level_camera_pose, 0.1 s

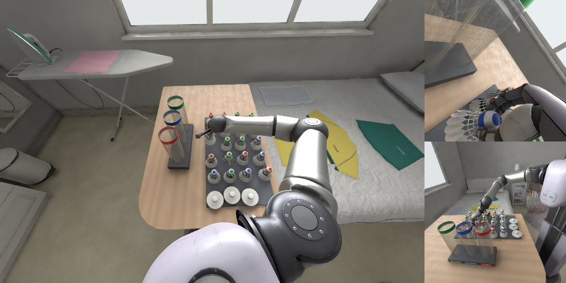R -14 600 439, 0 100 -1, -25 0 97, 22, tips 13 21 105, 20 54 105, 5 55 105, -9 34 54. Base. Head -21 57. Camera 730, 0 84 54, 100 0 0
R497650360500600499475500597022t500500500i500500500m500500500r500500500 B500500500 E500500

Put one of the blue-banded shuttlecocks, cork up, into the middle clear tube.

R494633359500600499467500594018t500502500i500499500m500499500
